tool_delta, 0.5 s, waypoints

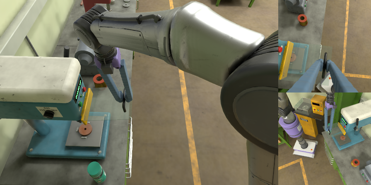R -60 698 478, 12 98 14, 99 -12 -2, 11. Camera 1179, 1 81 58, 100 -1 0

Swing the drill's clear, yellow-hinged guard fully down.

R491517559532500504489
